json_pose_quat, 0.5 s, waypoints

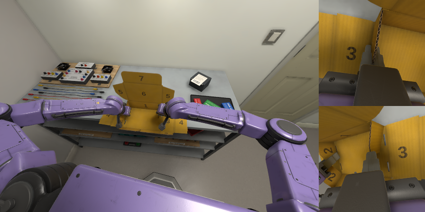R 472 87 929, 35 43 -83, 9 -90 -42, 0. L 459 303 869, 38 5 -93, 11 -99 -1, 6. Base. Head 13 53. Camera 119 13 1474, 59 13 -80, 22 -98 0
{"right": {"position": [0.472, 0.087, 0.929], "rotation": [0.222, -0.957, -0.003, -0.184], "gripper": 0.000}, "left": {"position": [0.459, 0.303, 0.869], "rotation": [0.013, -0.980, -0.054, -0.193], "gripper": 0.006}, "base": [0.000, 0.000, 0.000], "head": [0.219, 0.925]}

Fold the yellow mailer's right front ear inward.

{"right": {"position": [0.361, 0.031, 0.948], "rotation": [0.130, -0.985, -0.091, -0.068], "gripper": 0.090}, "left": {"position": [0.459, 0.306, 0.856], "rotation": [0.012, -0.980, -0.054, -0.192]}, "head": [0.217, 0.923]}
